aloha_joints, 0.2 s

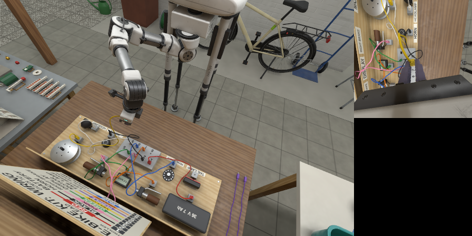R joints 52 113 -90 100 -80 96 -55, 751 -56 1038, 5 -28 -96, -98 -22 1, 12. Torso joints 639. Base. Camera 1041 255 1658, -54 -16 -83, -41 91 9
[0.907, 1.976, -1.565, 1.749, -1.400, 1.675, -0.964, 0.11, 0.639, 0.000, 0.000, 0.000]

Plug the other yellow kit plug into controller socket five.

[0.700, 1.978, -1.759, 1.559, -1.534, 1.733, -0.872, 0.00, 0.639, 0.000, 0.000, 0.000]
